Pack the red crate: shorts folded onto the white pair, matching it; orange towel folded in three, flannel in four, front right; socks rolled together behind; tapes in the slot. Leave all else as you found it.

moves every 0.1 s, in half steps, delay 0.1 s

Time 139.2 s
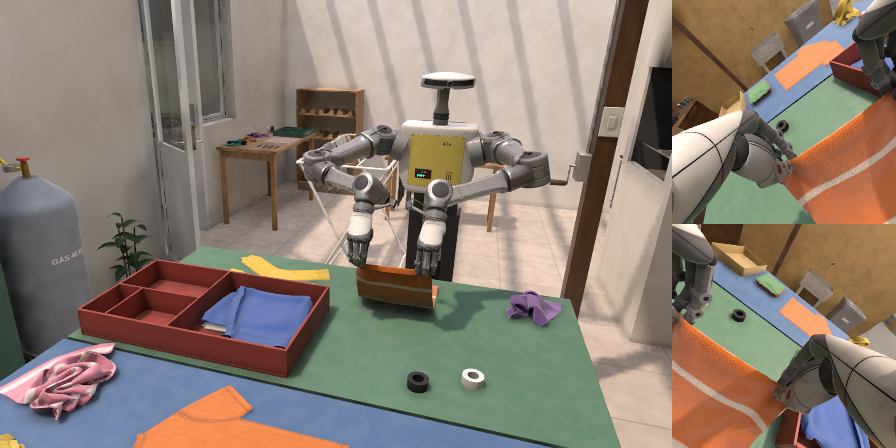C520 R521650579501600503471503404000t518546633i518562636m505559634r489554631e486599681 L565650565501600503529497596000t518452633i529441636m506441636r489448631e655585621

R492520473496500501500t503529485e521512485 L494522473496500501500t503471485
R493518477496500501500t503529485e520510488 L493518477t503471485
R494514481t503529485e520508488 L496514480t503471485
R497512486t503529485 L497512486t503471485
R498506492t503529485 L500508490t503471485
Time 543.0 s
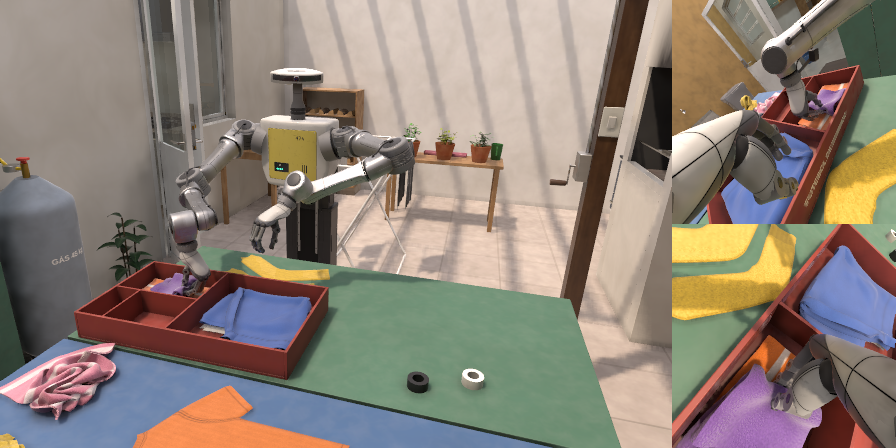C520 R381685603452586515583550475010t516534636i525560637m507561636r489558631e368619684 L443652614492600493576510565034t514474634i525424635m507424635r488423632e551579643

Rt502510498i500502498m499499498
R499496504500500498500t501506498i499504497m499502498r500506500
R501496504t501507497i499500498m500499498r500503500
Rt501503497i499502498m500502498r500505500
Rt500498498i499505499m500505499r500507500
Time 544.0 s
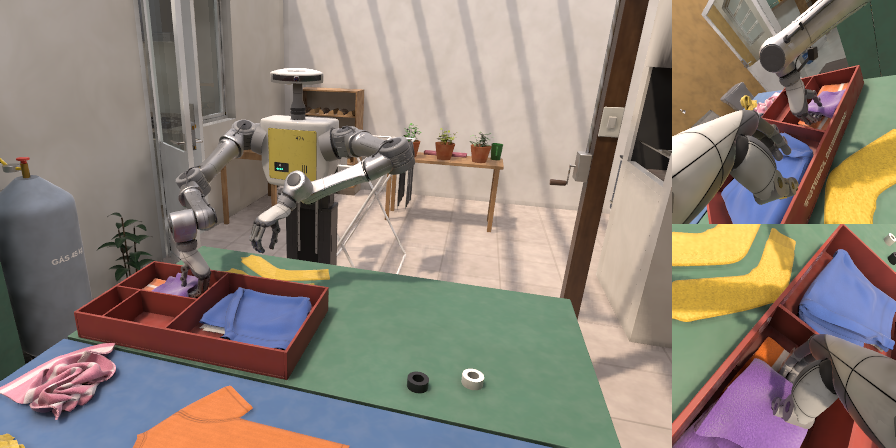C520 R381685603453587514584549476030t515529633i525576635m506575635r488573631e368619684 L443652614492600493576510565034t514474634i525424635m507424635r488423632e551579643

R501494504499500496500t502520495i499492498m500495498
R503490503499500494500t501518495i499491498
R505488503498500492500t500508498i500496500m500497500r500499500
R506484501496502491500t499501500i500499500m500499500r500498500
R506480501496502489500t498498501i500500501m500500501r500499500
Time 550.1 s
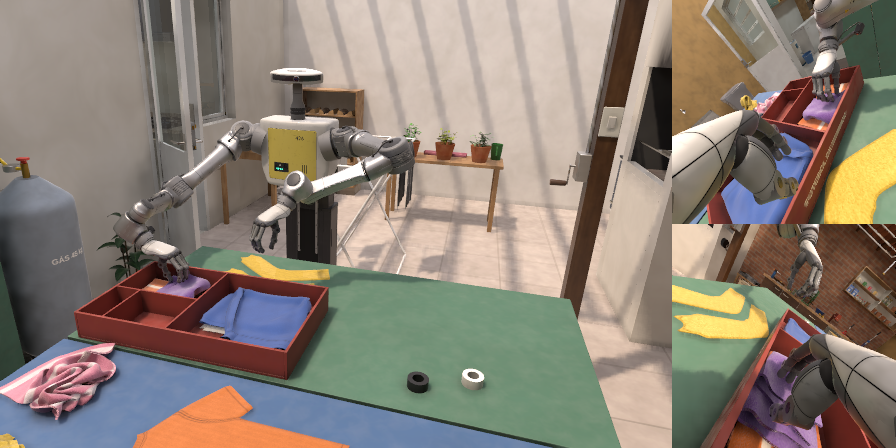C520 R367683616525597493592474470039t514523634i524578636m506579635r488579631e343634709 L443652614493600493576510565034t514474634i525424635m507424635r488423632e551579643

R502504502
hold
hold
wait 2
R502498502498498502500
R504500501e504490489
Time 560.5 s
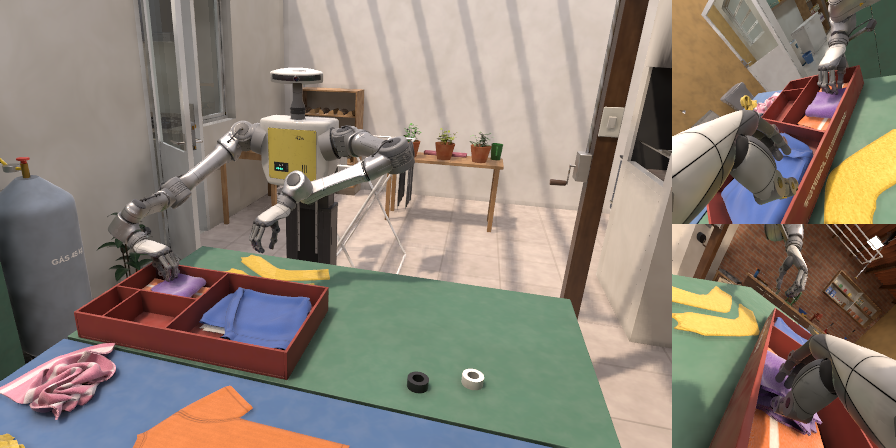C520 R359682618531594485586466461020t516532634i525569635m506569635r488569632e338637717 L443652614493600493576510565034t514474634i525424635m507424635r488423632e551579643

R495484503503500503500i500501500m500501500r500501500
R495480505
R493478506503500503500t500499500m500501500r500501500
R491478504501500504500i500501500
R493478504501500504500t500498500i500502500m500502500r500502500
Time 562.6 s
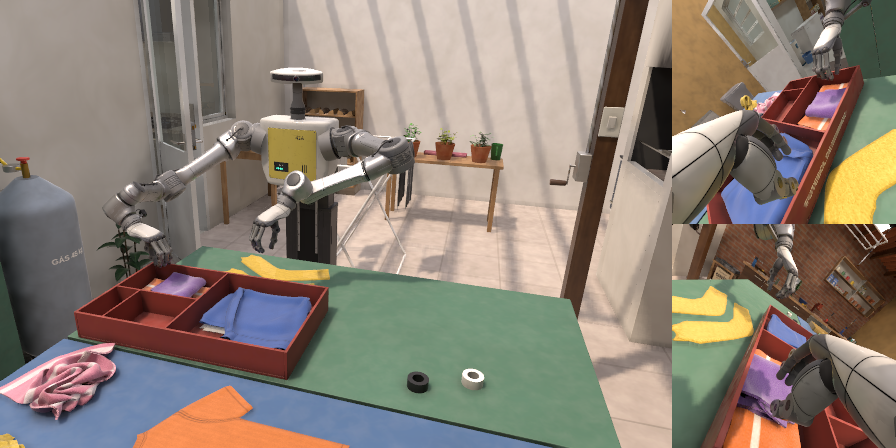C520 R353668619522597488585475454031t515527634i525574635m506574635r488575632e331629720 L443652614493600493576510565034t514474634i525424635m507424635r488423632e551579643

R489472504503510503500
R493476504503508503500i500501500m500501500
R494482501501506504500
R495486503500504502500
hold
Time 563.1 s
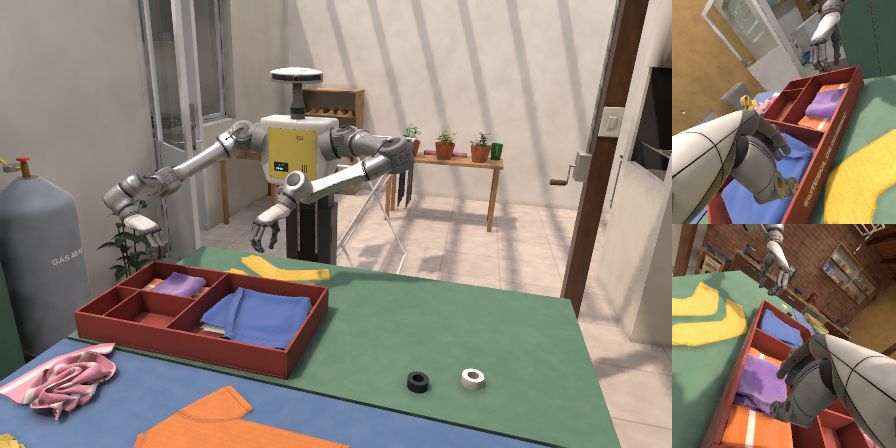C520 R350662619517598489582479447033t515526634i525575635m506576635r488576632e328627722 L443652614493600493576510565034t514474634i525424635m507424635r488423632e551579643

R500496502
hold
hold
B499500500
B493503500
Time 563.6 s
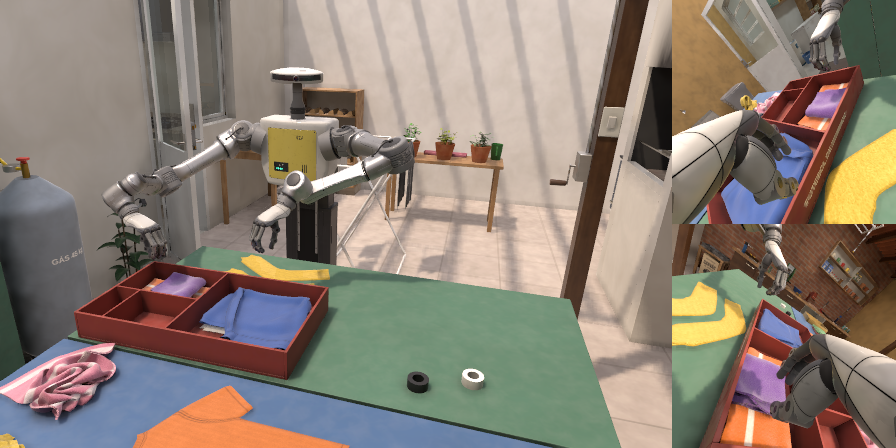C520 R350662619518598489582479447033t515526634i525575635m506576635r488576632e328627722 L443652614493600494576510565034t514474634i525424635m507424635r488423632e551579643

B480508500
B467514500
L510492510498500502500 B456518500
B449521500
B446522501
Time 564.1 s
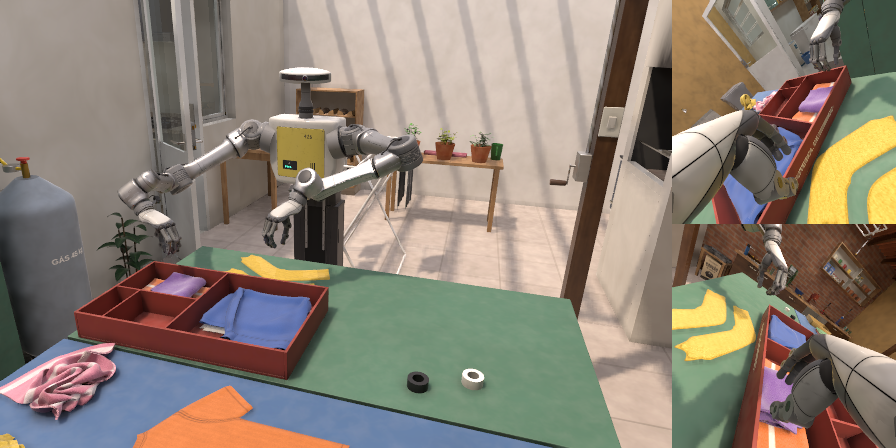C520 R363661635517598489582479447033t515526634i525575635m506576635r488576632e341627738 L456651630492599493576511565034t514474634i525424635m507424635r488423632e565579659

B447522501
B454519500
B464515500
B476510500
B489504500
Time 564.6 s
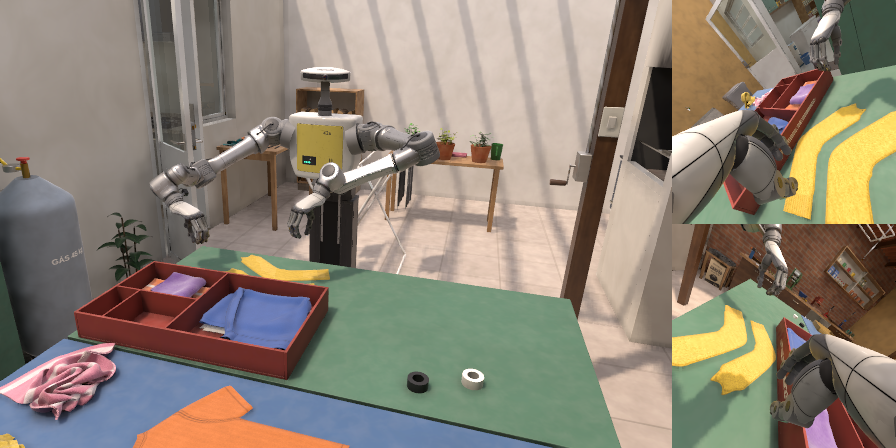C520 R379661653517598489582479447033t515526634i525575635m506576635r488576632e357627754 L472651648492599493575511565034t514474634i525424635m507424635r488423632e580579677

hold
hold
hold
hold
hold
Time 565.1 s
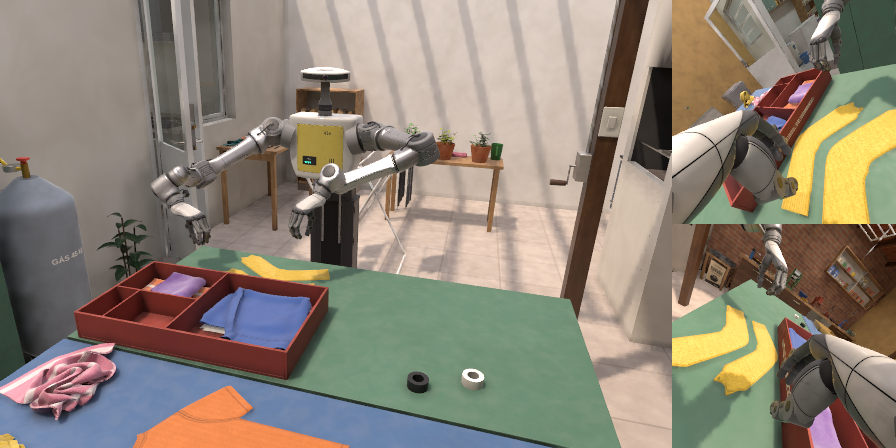C520 R378662653518598489582479447033t515526634i525575635m506576635r488576632e357627755 L471652648492599493576510565034t514474634i525424635m507424635r488423632e580579677

hold
hold
hold
hold
R505496505500506500500 L502500500500496500500
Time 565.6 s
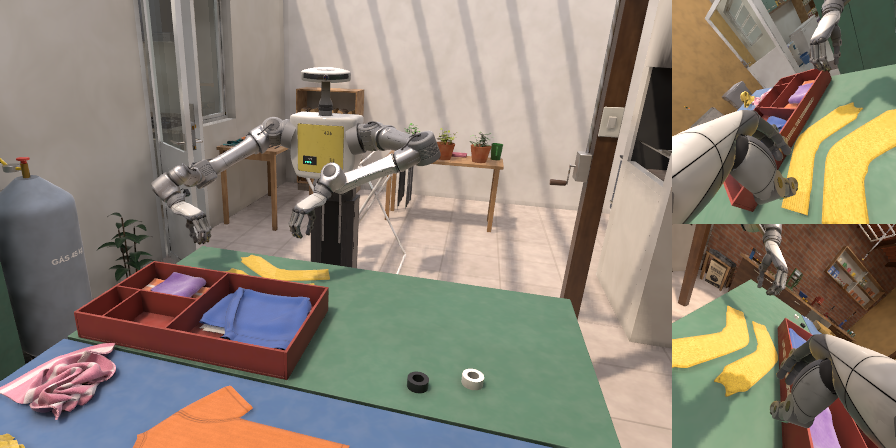C520 R378662653518598489582479447033t515526634i525575635m506576635r488576632e357627755 L471652648492599493576510565034t514474634i525424635m507424635r488423632e580579677

R508496507500512502500 L505502495500490500500
R511498506501516504500 L507506492500484500500
R516500507503522503500 L506510489500480500500m500501500r500501500
R518502508502528502500 L505514485500476498500
R521500510502532502500m500499500 L506514482500474498500i500501500
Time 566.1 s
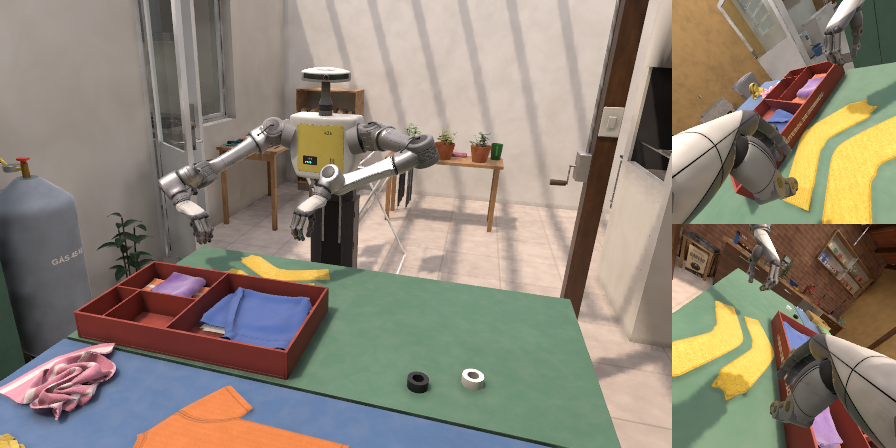C520 R381662654513598488572482433033t515526634i525575635m506576635r488576632e355630761 L473654645494600493565510576034t514474634i525424635m507425635r488424632e578583676

R523502511503534503500 L506514482500474500500
R525502511503534503500 L507516484500474500500
R525502511502534502500 L509518484502474498500
R524504509502534502500t500501500r500499500 L507518484502474498500t500499500e474516491
R524506509502534502500i500499500 L505518487500474500500e474514491
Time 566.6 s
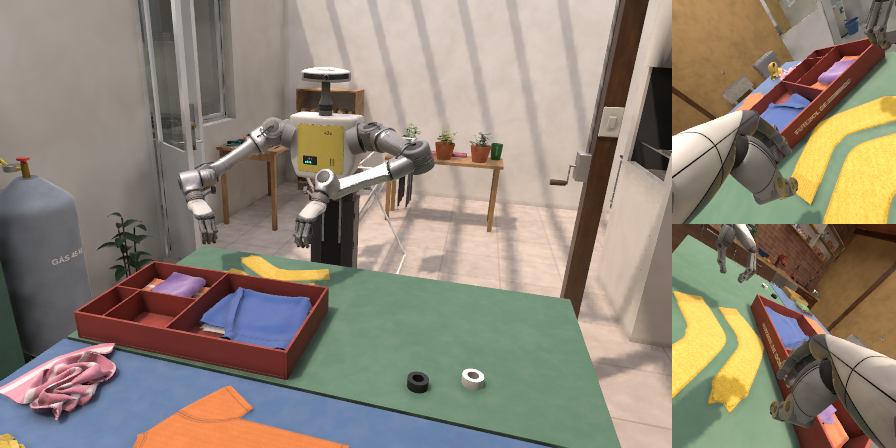C520 R387663656507599488547486413033t515526634i525575635m506575635r488576632e355635768 L474659640496600493544508589033t514474634i525425635m507425635r488424632e574588675

R524504509502534502500 L506518489500476500500
R523506511503534503500 L504518491500478500500
R524504509503534503500 L504516491500478498500
R524508509504534501500 L503520493500480498500
R524508509504534501500 L503520495500480500500
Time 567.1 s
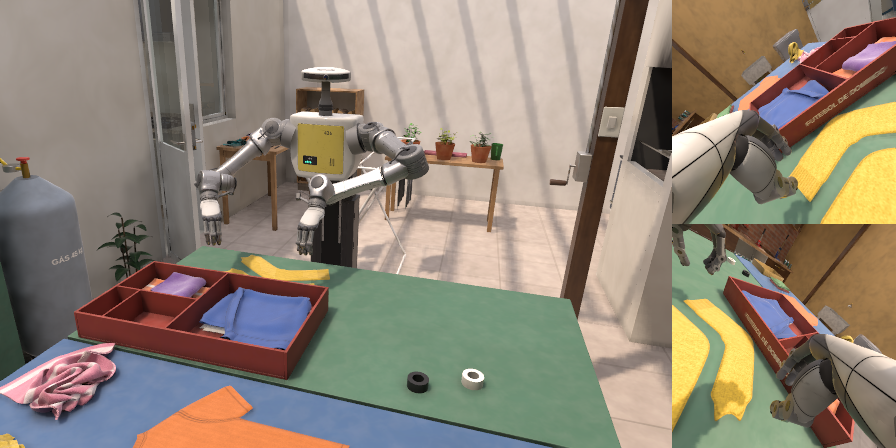C520 R393665658502599490517489402032t515527634i525574635m506575635r488575632e361644768 L475665637498600493525507597032t515473634i525425635m507425635r488424632e569592673

R524510509502534502500 L502520498500482500500
R525512511502534502500 L502520498500482500500
R525516511504534501500 L501520496500482500500
R524518509502534500500 L502520498502484500500
R524522509502534500500 L502522498502484500500
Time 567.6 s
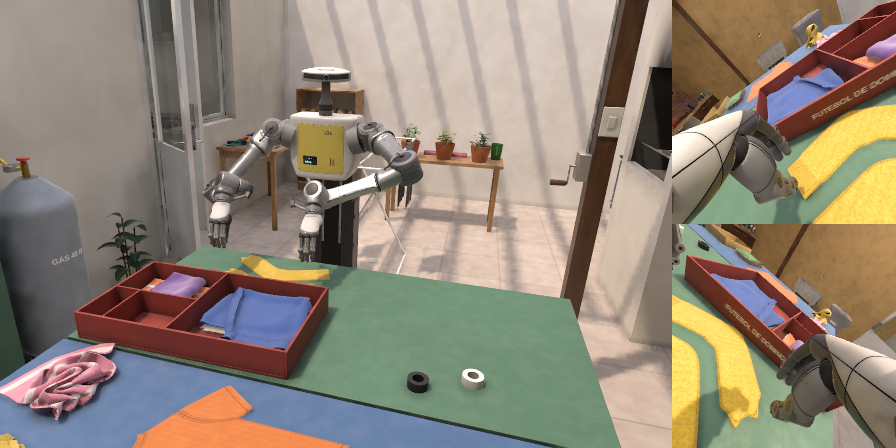C520 R399669661499600491485491402032t515527634i525574635m506575635r488575632e371653766 L476671635499600494508506600032t515473634i525425635m507425635r488424632e564598673

R525526511504534501500 L500522498500484500500e477514497
R523528511504534501500 L502522498500484498500
R522528510502534502500 L502520500500486498500
R522526508502530502500 L500520502500488500500
R518522508504524499500 L500516500500490500500
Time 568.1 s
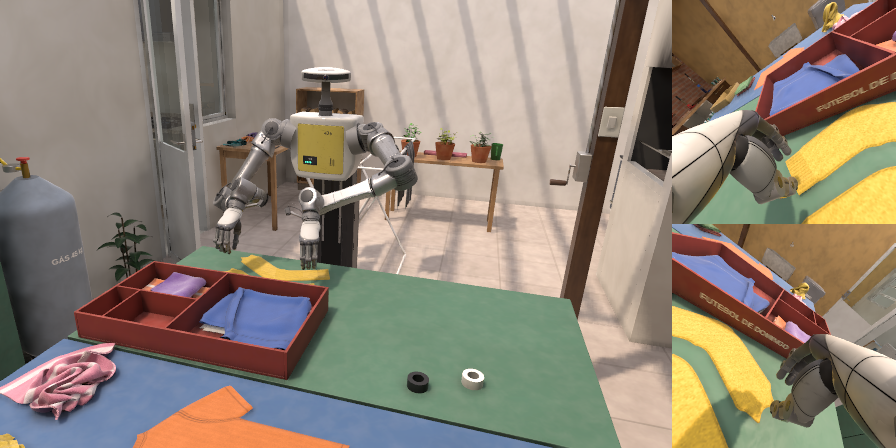C520 R404676663497600494455493411032t515527634i525574635m506575635r488575632e383661764 L476677635500600495494505600032t515473634i525425635m507425635r488424632e560602672

R514518507502518500500 L500512502500494500500
R511512504502514500500 L500508502500496500500
R505506503 L500504502
hold
hold
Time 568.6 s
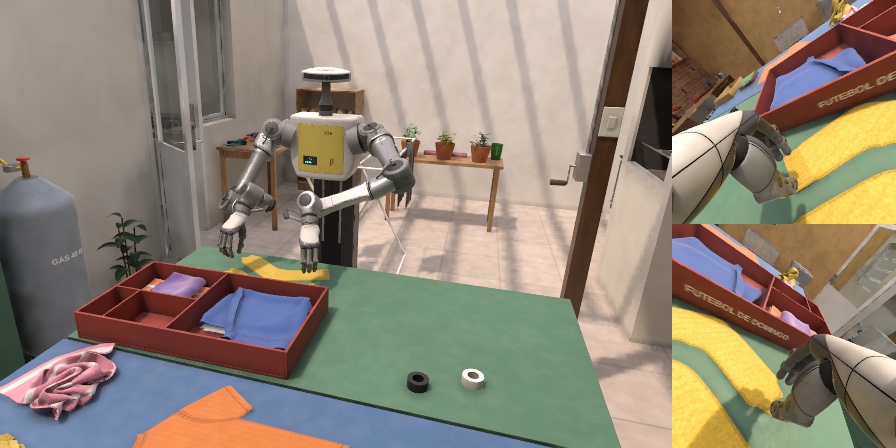C520 R407679664498600496446495416032t515527634i525574635m506575635r488575632e387663762 L476679635500600495491505599032t515473634i525425635m507425635r488424632e558604673

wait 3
L502496502
hold
L502498502
hold
hold
R502504502 L500502502
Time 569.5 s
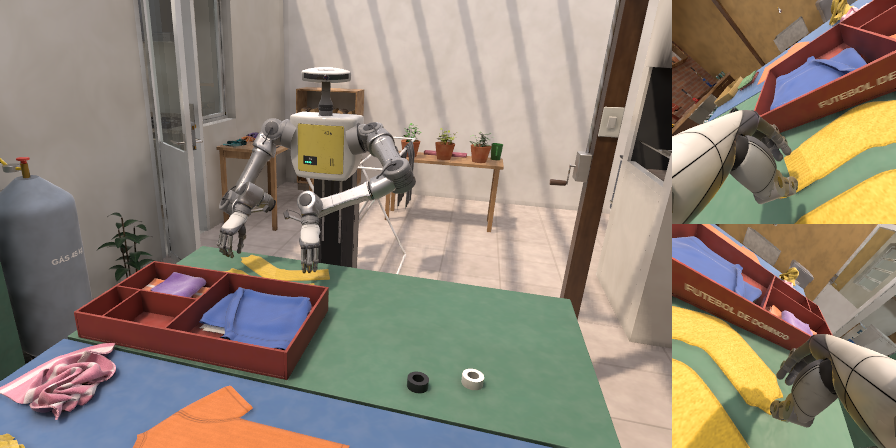C520 R407679664498600496446495416032t515527634i525574635m506575635r488575632e387663762 L476679634500600495491505599032t515473634i525425635m507425635r488424632e559604673

R502510502498500502500t500499500i500501500 L500508500498500500500
R502516502 L500516500
R502520500498500500500m500501500r500501500e499502506 L500522500498500500500t500501500
R502528500496500501500e500504508 L498528500498500500500
R502532500497500503500t500499500e502506510 L498532498496500499500i500499500m500499500r500499500
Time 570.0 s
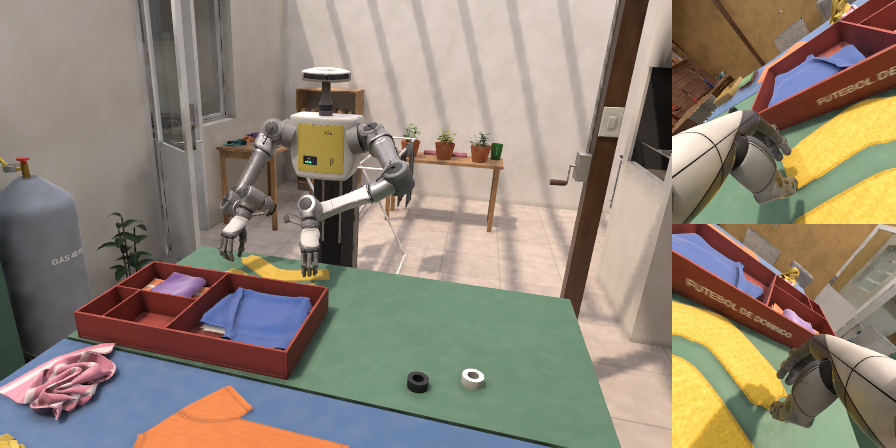C520 R407684663496600494446493416033t515526634i525575635m506575635r488576632e388664764 L476684634500600494491506599033t515474634i525425635m507425635r488424632e558607673

R502530500 L500530498
R504522499496500501500 L500524498
R504518501 L500518500498500500500
R502512502 L500512502
R500506502 L500504502498500500500
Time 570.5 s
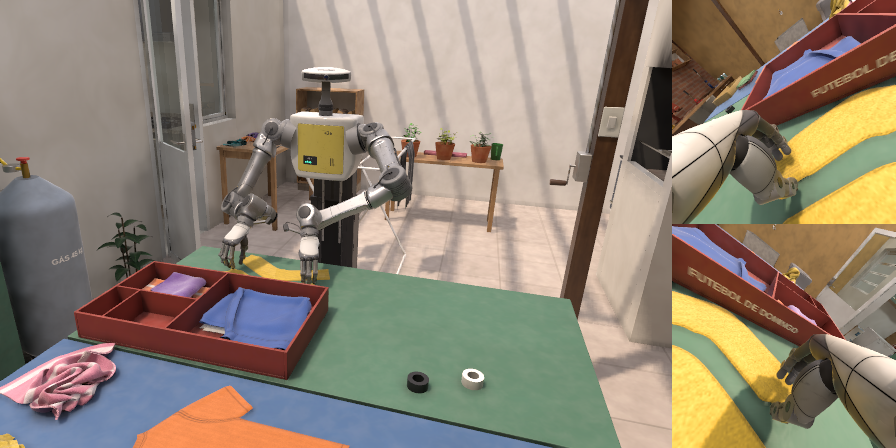C520 R408691663495600493446491416034t514525634i525575635m506576635r488576632e389666766 L476691633501600492491508599034t514474634i525424635m507424635r488423632e556612674

hold
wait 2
L502500502
R500500500 L502502502
R500502500 L500502502
R500504502 L500504502
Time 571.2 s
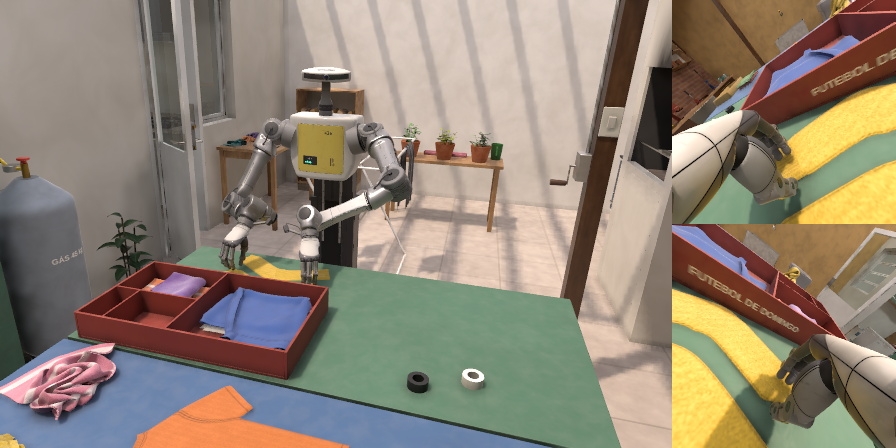C520 R408691662495600492446491416034t514525634i525575635m506576635r488576632e389666767 L476691633501600491491509599034t514474634i525424635m507424635r488423632e556612674

R498504502 L500504502e496498499
R498504502 L500504502
R500502502 L500502502
R500504502 L500502502
L500502502
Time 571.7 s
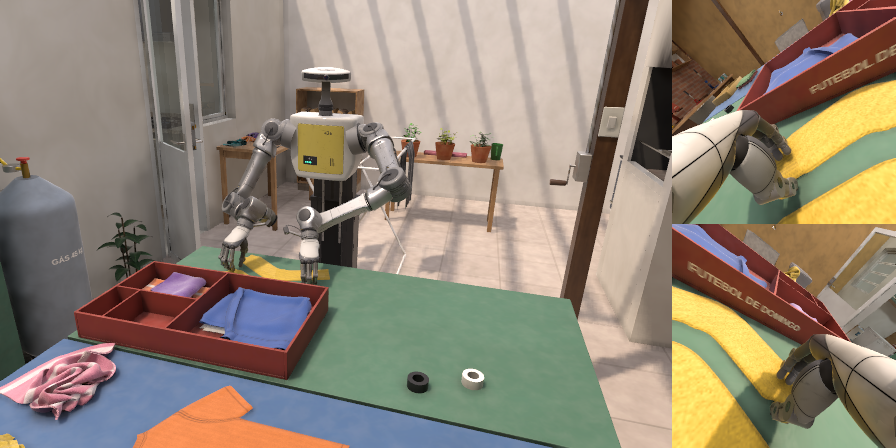C520 R408693662495600492446491416034t514525634i525575635m506576635r488576632e389666767 L476693633501600491491509599034t514474634i525424635m507424635r488423632e556613674

R500502502 L500504502
R500504502 L500504502
R500504502 L500504502
R500502502 L500504502
R500502502 L500504502
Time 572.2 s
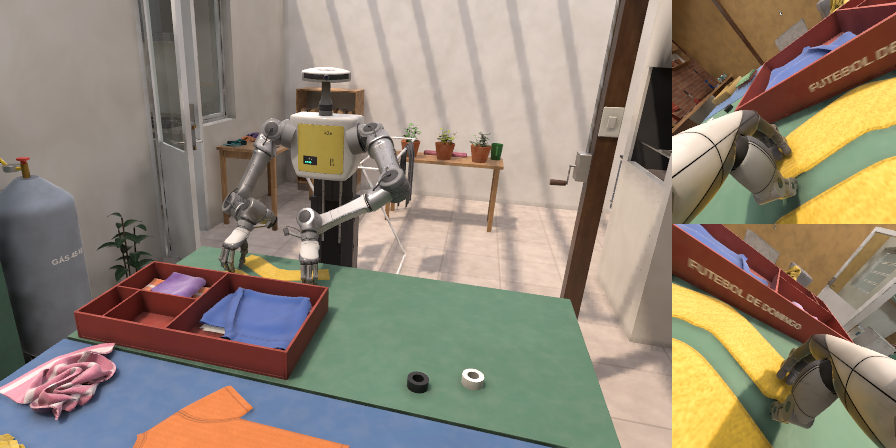C520 R407694663495600492446491416034t514525634i525575635m506576635r488576632e389666767 L476694633501600491491509599034t514474634i525424635m507424635r488423632e556613675

R500504500 L500506502
R500506500 L500508502
R500500502 L500498500
hold
hold
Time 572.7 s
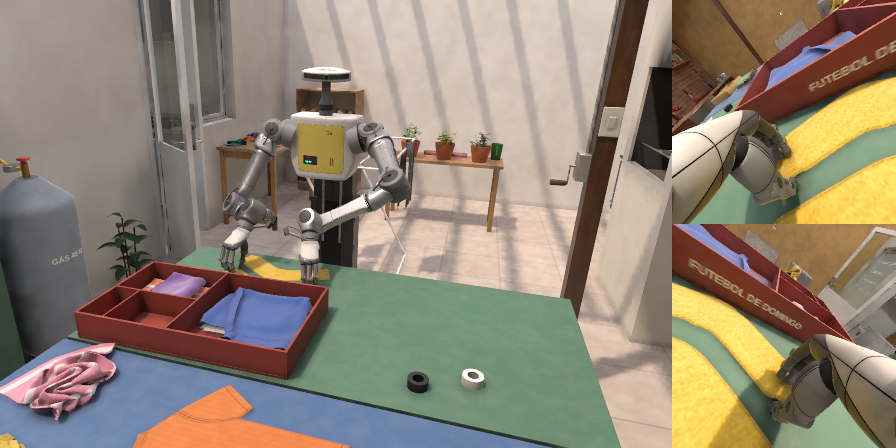C520 R407694663495600493446491416034t514526634i525575635m506576635r488576632e390666767 L476694633501600491491509599034t515474634i525424635m507424635r488423632e556614675

L501500504
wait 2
Lt500501501
Lt500502501
L500502502
R500500500 L500504502
hold
Lt500503500
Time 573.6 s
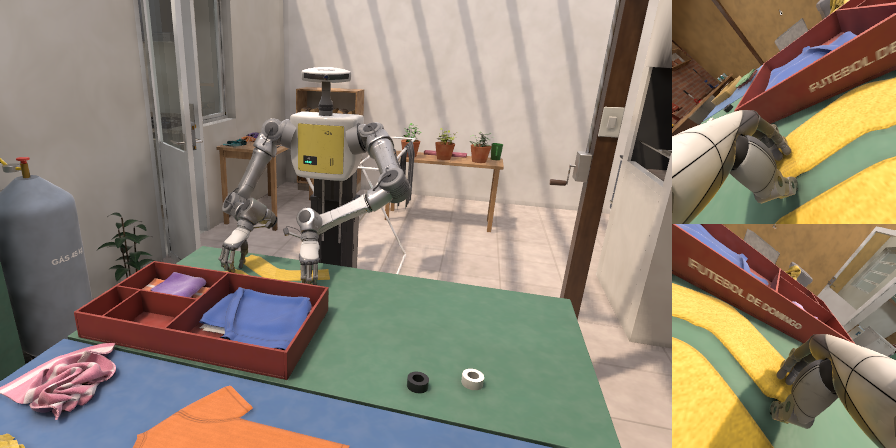C520 R407694663495600493446491416034t514525634i525575635m506576635r488576632e390666767 L476694633501600491491509599034t515474634i525424635m507424635r488423632e556614675

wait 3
Rt500502500i500499500m500498500r500496500 Lt500499500i500502500m500503500r500503500
Rt501505500i500496500m500495500r500494500 Lt501496500i500505500m500505500r500506500
Rr500494500 Lm500505500
Rt501504500i500496500m500495500r500494499 Li500505500m500505500r500506500
Rt501504500i500496500m500495500r500494500 Lt501496500i500505500m500505500r500506500
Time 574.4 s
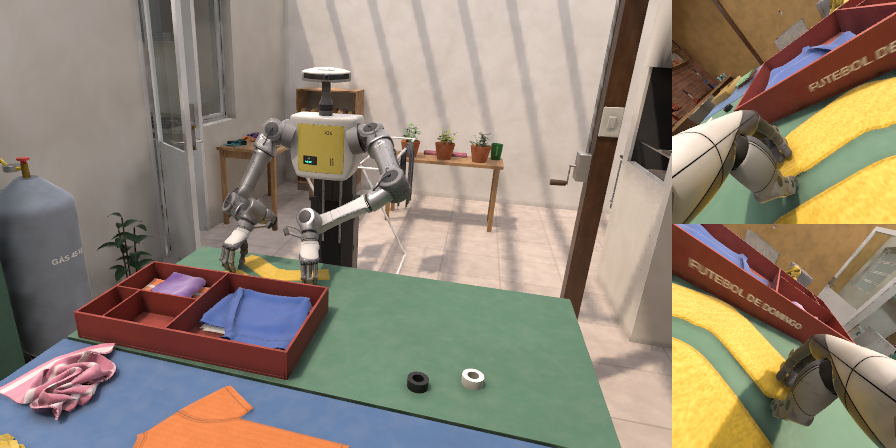C520 R407694663495600493446491416025t515530634i525571635m506570635r488569632e390666767 L476694633501600491491509599026t515472634i525429635m507430635r488430632e556614675

Ri500496500m500495500r500494500 Li500505500m500505500r500506500
Rt501504500i500496500m500495500r500495500 Lt501496500i500505500m500505500r500506500
R500500502t501504500i500496500m500495500r500494500 Lt501495500i500505500m500505500r500506500
Rt501504500i500496500m500495500r500494500 Li500505500m500505500r500506500
Rt501504500i500496500m500495500r500494500 Lt501495500i500505500m500505500r500506499
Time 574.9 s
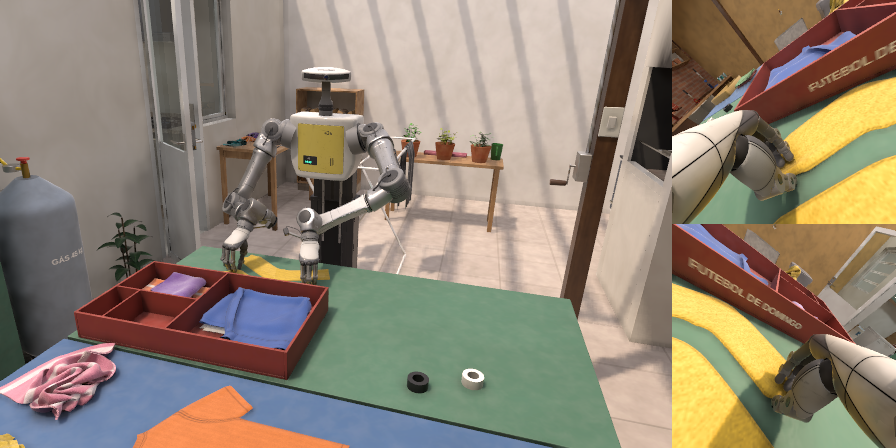C520 R407694663495600492446491416012t516535634i525565635m506562635r488560632e390667767 L476694633501600491491509599014t516468634i525437636m507438636r488440632e556614675

Rt501504500i500496500m500495500r500494500 L502504502t501495500i500505500m500506500r500506499
R500500500t501504500i500496500m500495500r500494500 Lt501495500i500506500m500506500r500506500
Rt501504500i500496500m500495500 Lt501494500i500506500m500506500
R500502500t501504500i500496500m500495500 Lt501494500i500506499m500506499r500503500
Rt501504500i500495500m500495500 Lt501494500i500506499
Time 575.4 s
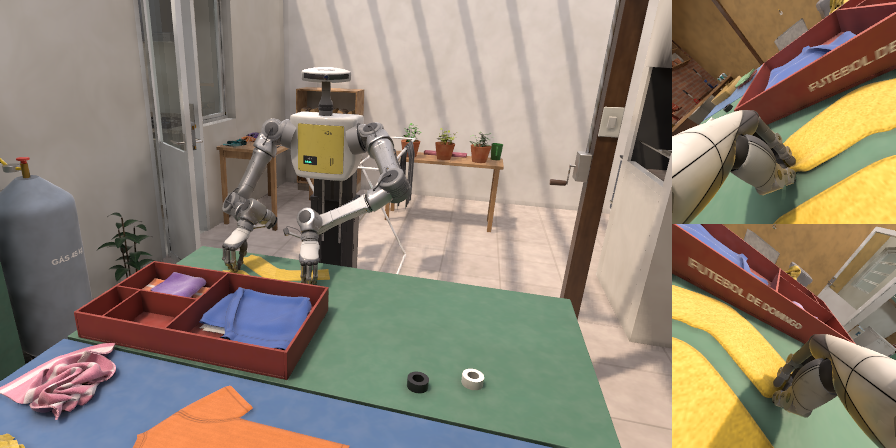C520 R407695662495600492446491416000t517541634i525559635m506554635r488552632e390666767 L476694633501600491491509599000t516462635i525446636m507446636r488448632e556614675

Rt501504500i500495500 Lt501493500
Rt501504500i500495500 Lt501492499
Rt501505500i500495499 L502504500t501493498i499503499
Rt501506500 Lt502479493i497509497m499508497
Rt501507500i499497499 L500502500t504468486i495515493m499511495
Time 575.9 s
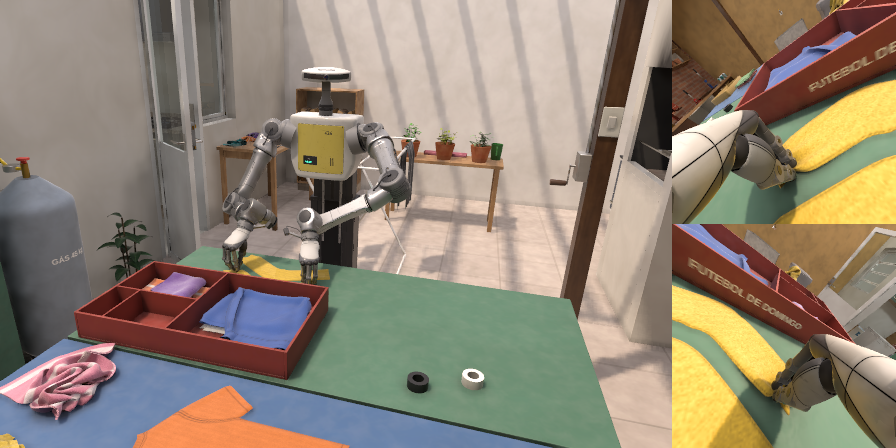C520 R407694662495600492446491416000t517543635i526554636m507552636r488552632e390666767 L476694633501600491491509599000t517461636i525448635m507446636r488448631e556614675

R500504502t501512496i497494498m500496498 L500502502t505461481i494519490m498513493
R500504502t503525489i495486494m499492496 Lt505462482
R500502502t505536481i494479490m499489494 L500504502t505462482i494518491
Rt505535482 Lt505463482m496512493
Rt504534482 Lt505462482
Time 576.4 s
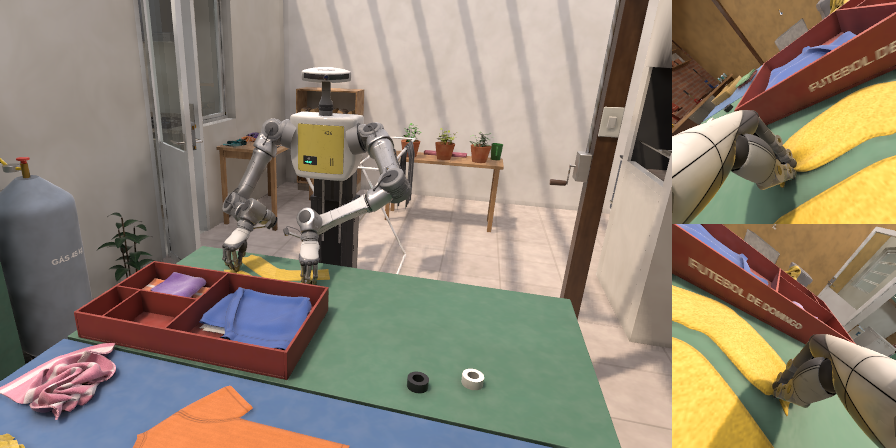C520 R407695663495600492446491416000t518548634i525554636m508549635r488552632e390667767 L476694633501600491491509599000t517460635i525449635m509447636r488448631e556614675

Rt504533482 Lt505463482
R500502500t504533483 Lt505463482
Rt504533483 Lt505463482
Rt504533483 Lt505463482
Rt504533483 Lt505463482
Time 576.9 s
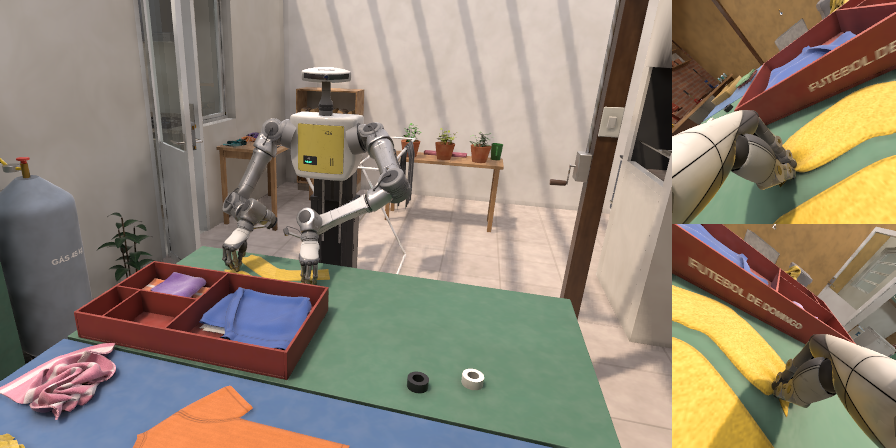C520 R407695662495600492446491416000t518548634i526554636m508549634r488552632e390667767 L476694633501600491491509599000t517459635i525450634m509446636r488448631e556614675

Rt504533483 Lt505463482
Rt504533483 Lt505463482
R500500502t504533483 L502502500t505463482
R500494500t504533483 L500496500t505463482
R500488500t504533483 L500490500500502500500t505464482
R500478500500498500500t504533483 L500480498500504500500t505464482
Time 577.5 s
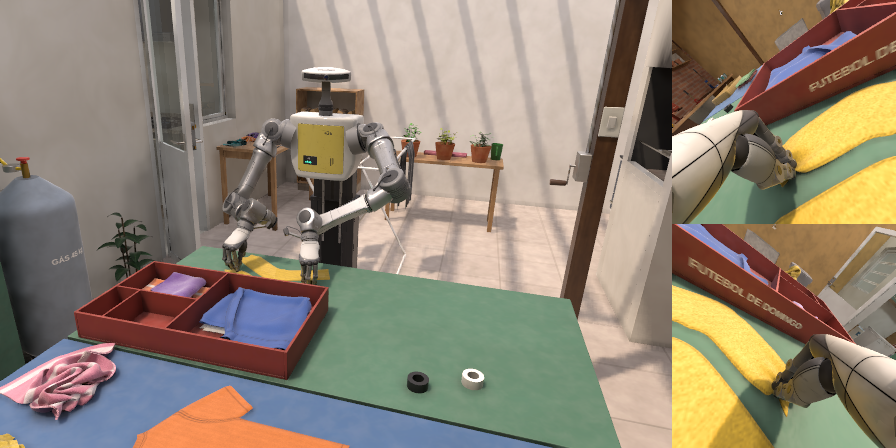C520 R407694662495600493446491416000t518548634i526554636m508549634r488552632e390666767 L476694633501600491491509599000t517458635i525450634m509446636r488448631e556613675

R500470500500496500500t504533483 L500470498500506500500t505464482
R500462498500496500500t504533483 L500464498500506500500t505464482
R497460497500496502500t504533483 L499460496500508500500t505464482
R499458496500496500500t504533483 L499458494500508500500t504465483e509470494
R500458498500496500500t504533483 L499458496500508500500t504465483e509468494
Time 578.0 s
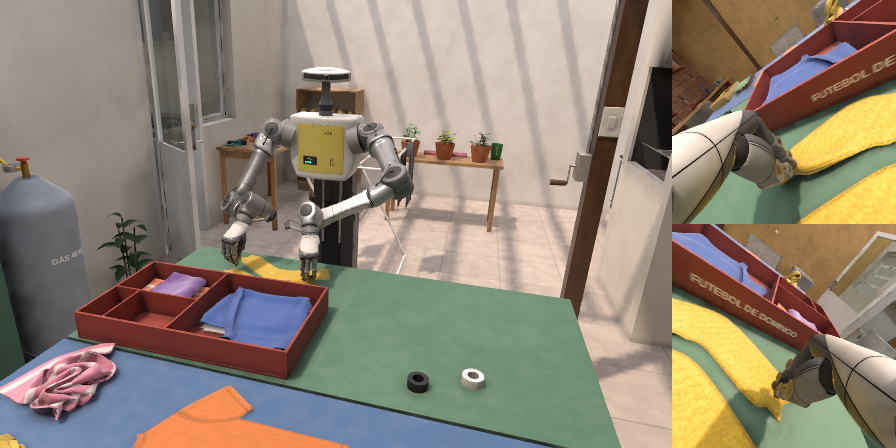C520 R407686661495600493449491414000t518548634i526554636m508549634r488552632e388664764 L475686632500600491497509600000t517457635i525450634m509445637r488448631e559607673

R500458498500496500500t500498500i499500500m499506501r500504500 L500458498500508500500t504465483e507470494
R500458498 L500458498500508500500t504466483
R502456498500496500500 L500458498500508500500t504466483
R502458498t500504499i499496498m500502501 L500460498500508500500t504466483
R500464498500498500500t501508497i499494497m500501500e492482481 L502464498500508500500t504466483
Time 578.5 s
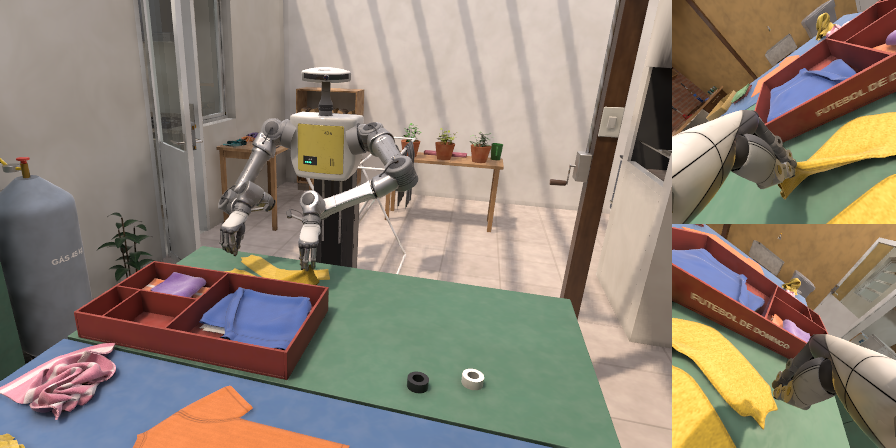C520 R407675660495600492452491413000t518546634i525556636m506552634r488556632e386661760 L475675630500600491504509600000t517457634i525450634m509445637r488448631e562600672

R500468500500498500500t501506498i499496498 L502468498500508500500t504466483
R500476500t500501499i499498499m500502500 L502474500t504466483
R500484500t500502499i499497499m500501501 L502482502502502500500t504466483
Ri499496499 Lt504466483
Lt504466483
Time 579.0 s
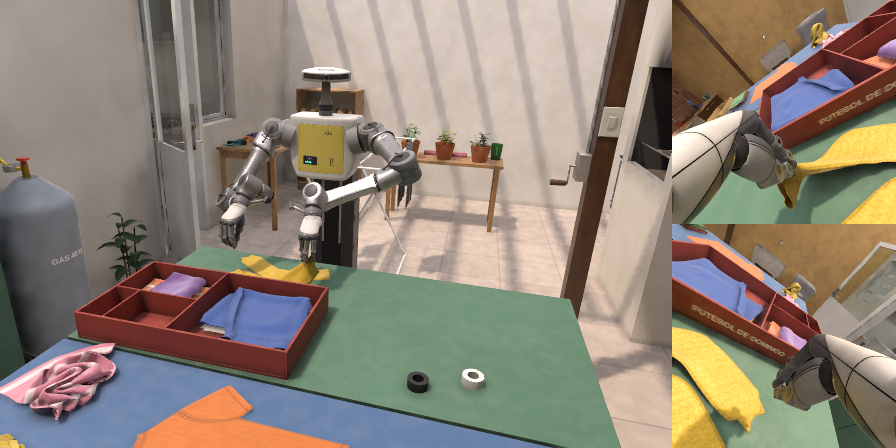C520 R407668660496600492453491412000t518547634i525557636m506553634r488556632e385658757 L476669630500600492509508599000t517457634i525450634m509445637r488448631e564596672

R500498502 Lt504466483
Lt504466483
Ri500497499 Lt504466483
Lt504466483
Lt504466483
Lt504466483
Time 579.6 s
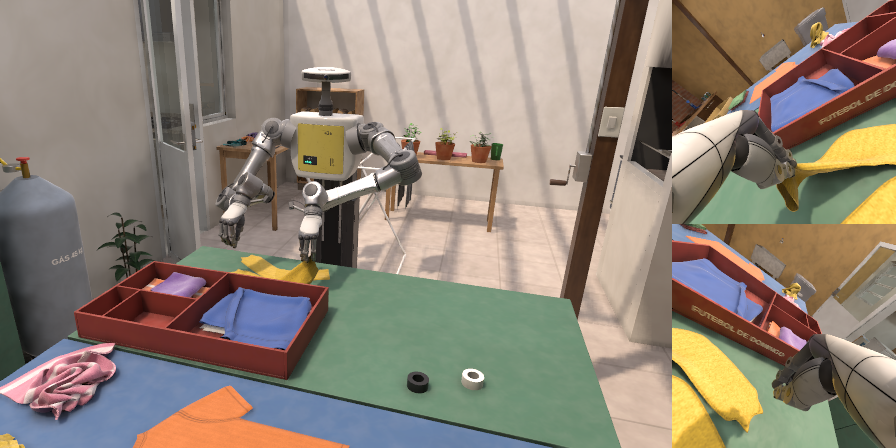C520 R407668660496600492453491412000t518547634i526556636m506553635r488556632e385658757 L475669630500600492509508599000t517457634i525450634m509445637r488448631e564596672

Lt504466483
Rt500502499 L500498502498502500500t504466483
Lt504466483
Lt504466483
Lt504466483
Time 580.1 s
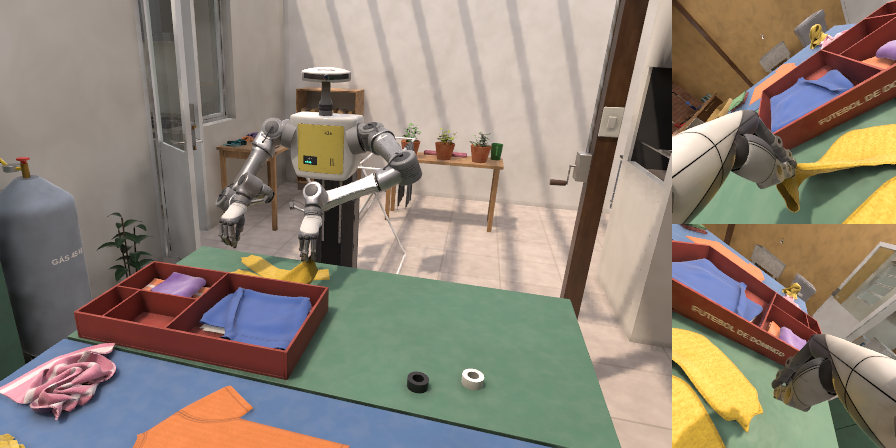C520 R407668660496600492453491412000t518546634i526556636m506553635r488556632e385658757 L475669630499600491510509599000t517456634i525450634m509445637r488448631e564596672

R502502502500502500500t500500499i499499499m500503500r500501500 Lt504466483
R506508501502504500500t500498500i500501500m500504501 Lt504466483
R508516498502506500500t499493500i501506500m500508501r500506500 Lt504466483
R510520498502508498500t499495501i500503500m500505501r500503500 Lt504466483
R514526497502510498500t499494500i499505499m500506500r500505500 Lt504466483
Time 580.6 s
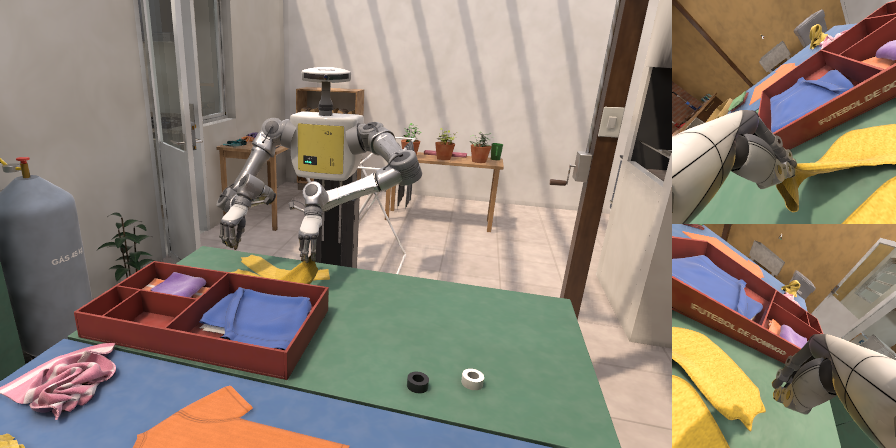C520 R408671659496600494450492414001t517542634i526559636m506559635r488559632e388659757 L476669630499600491510509599000t517456634i525450634m509445637r488448631e564596672

R514530497502510498500t500497500i499503500m500503500 Lt504466483
R512532497502510500500t499495500i499505500m500505500r500506500 Lt504466483
R512532497502510500500t500498500i500503500m500502500r500503500 Lt504466483
R510532498500508500500t499496501i500504500m500505500r500505500 Lt504466483
R510534500500508500500t500499500i500502500m500502500r501502500 Lt504466483
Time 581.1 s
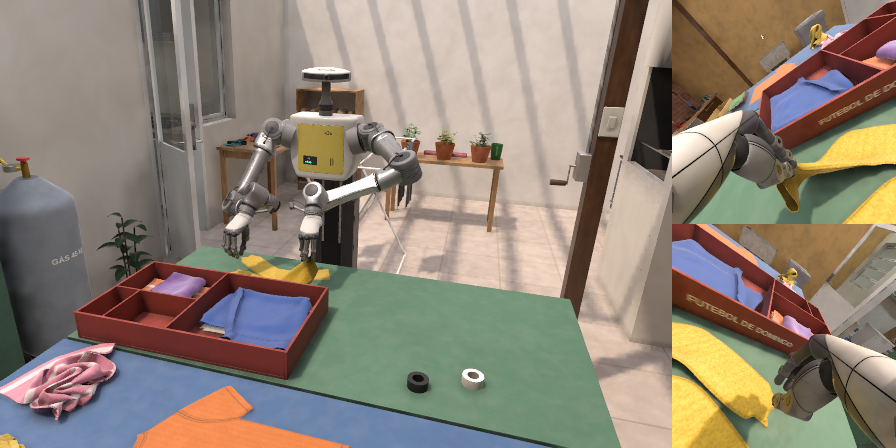C520 R412680658497600496442495419012t516536634i525565635m506564635r488565632e393662756 L476669630499600491510509599000t517456634i525450634m509445637r488448631e564596672

R506534501500508500500t499496500i500504500m500505500r501505500 Lt504466483
R506534501498506500500t500499500i500501500m500501500r500501500e509506502 Lt504466483
R506530501498504500500t499496500i500504500m500504500r500504500 Lt504466483
R504524501500504500500t499494500i500506500m500506500r500506500 Lt504466483
R502518502500504500500t498491500i500509500m500509500r500509500 Lt504466483
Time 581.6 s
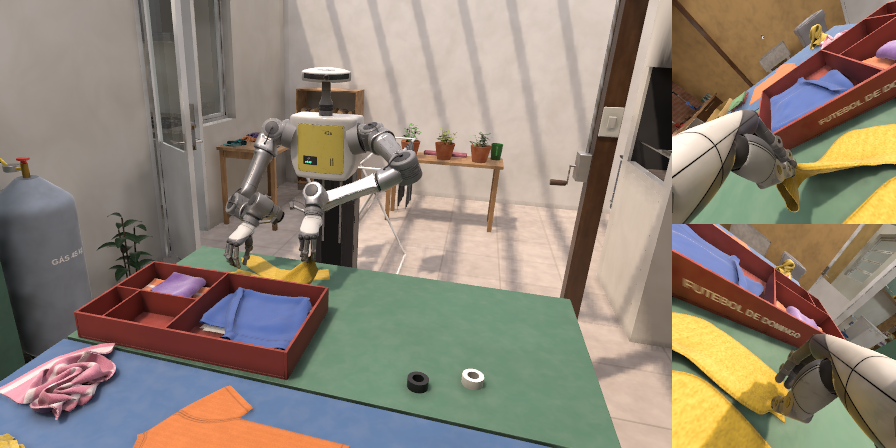C520 R413689657496600496438495422022t515532634i525570635m506570635r489571632e396664757 L476669630499600491510509599000t517456634i525450634m509445637r488448631e564596672

R500512502t499491500i500509500m500508500r500508500 Lt504466483
R500506502 Lt504466483
Lt504466483
Rm500501500 Lt504466483
Lt504466483
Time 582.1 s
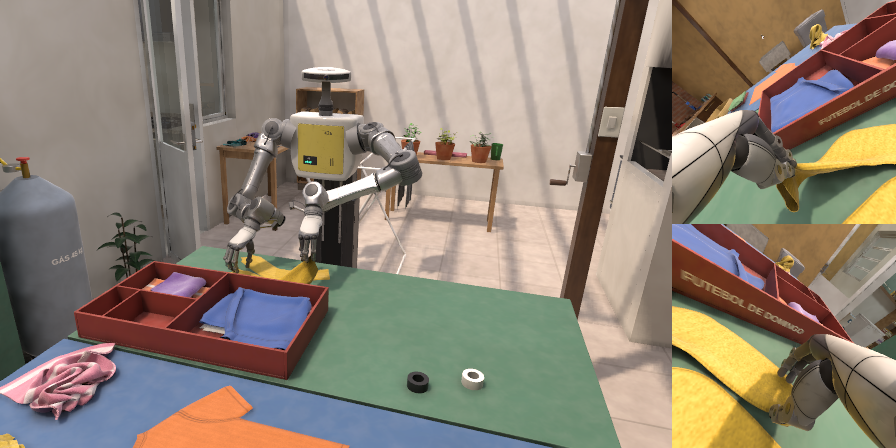C520 R414691657496600496437495423042t514522634i525580635m506580635r489580632e397665758 L476669630499600491510509599000t517456634i525450634m509445637r488448631e564596672

Lt504466483
R498500502 Lt504466483
R498502502 Lt504466483
R498504502 Lt504466483
R500504502 Lt504466483
R500504502 Lt504466483
R500504502 Lt504466483
